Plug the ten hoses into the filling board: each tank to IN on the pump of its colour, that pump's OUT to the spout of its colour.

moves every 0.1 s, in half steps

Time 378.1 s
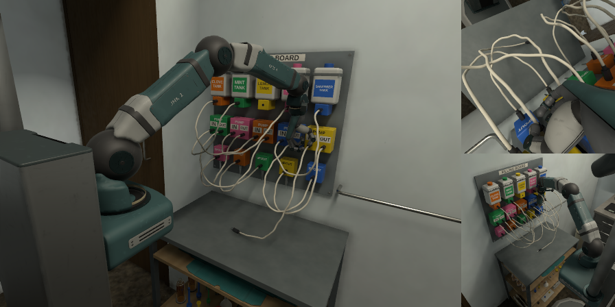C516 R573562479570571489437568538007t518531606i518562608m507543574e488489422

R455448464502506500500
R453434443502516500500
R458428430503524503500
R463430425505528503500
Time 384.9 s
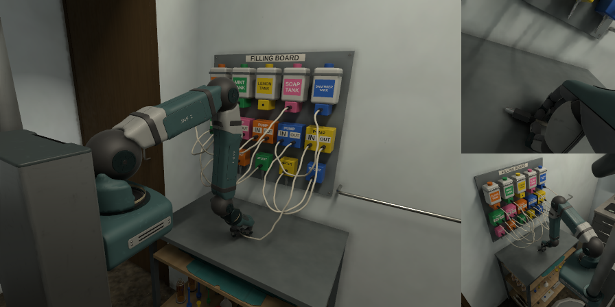C516 R513651468488596526591500541000t517534607i519553609m507544574e493513438

Ri501494498
Rt500501499i500499499
Rt500507497i501495496m500500499
Rt501511495i502491494m500500497
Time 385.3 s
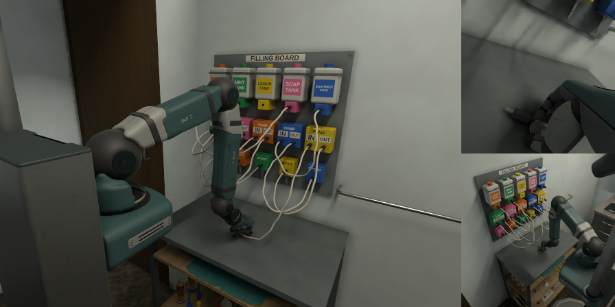C516 R513651468488596526591500541000t518534606i519552608m507544574e493513438

Rt501513494i502489493
R500492500i502489493m500500497
R500484498t501512494m500500497
R498472498t501510495i502490494m500500497
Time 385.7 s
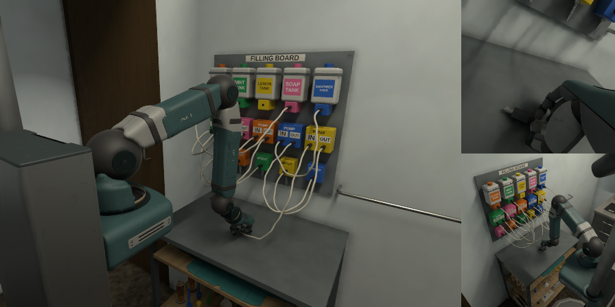C516 R513649468488596526591500541000t518535606i520552608m507544570e493512438

R497460495m500500497
R495446495m500500497
R495442493t501508496i502492495m500500497
R497460495m500500497
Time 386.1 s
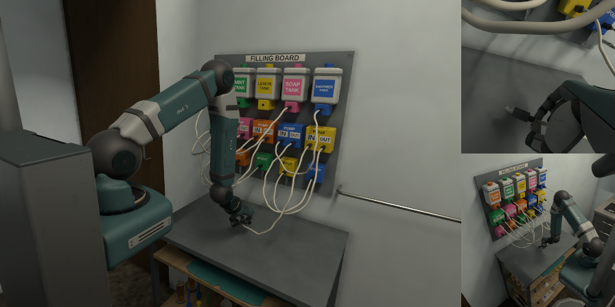C516 R512638467489596526591500541000t518535606i519551608m507544565e489502434

R498484498
Rm500501498
hold
hold
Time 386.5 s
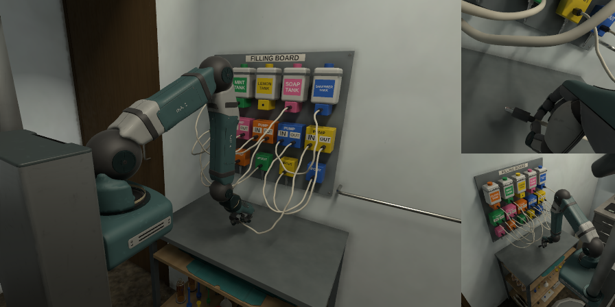C516 R512637467488596526591500541000t518535606i519551608m507545563e488500433

hold
hold
hold
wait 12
R485474474502510509500
